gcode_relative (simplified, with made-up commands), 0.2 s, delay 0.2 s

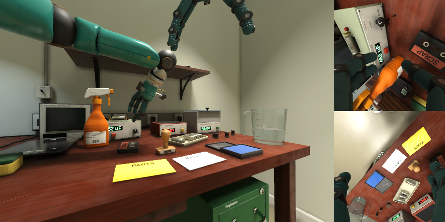R 437 41 294, 0 0 -100, 0 100 0, 126, tips 0 -75 146, 12 74 147, -12 74 147. L 586 326 126, 14 64 -75, -58 -56 -59, 40, tips 0 29 145, 12 -28 147, -12 -28 147. Camera 170 31 132, 94 34 1, 34 -94 0

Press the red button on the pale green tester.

M2
